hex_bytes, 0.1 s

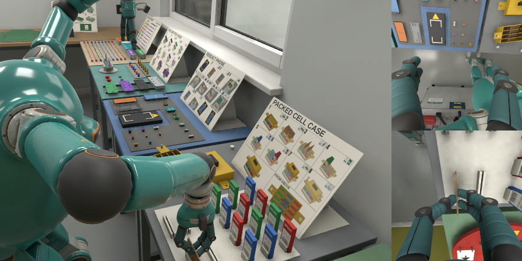R 26 627 574, 1 100 -1, 93 0 38, 0, tips 0 -7 145, 12 7 146, -12 7 146. L -239 291 1266, 0 100 0, 38 -1 -92, 126, tips 0 75 145, 12 -74 147, -12 -74 147. Base. Camera 696, 2 46 89, 100 -5 0

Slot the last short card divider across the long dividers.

7FF7F87BD7FA81A7E1FFF800800800800800800800800800800800800800800800000800800800800800800800800800800800800
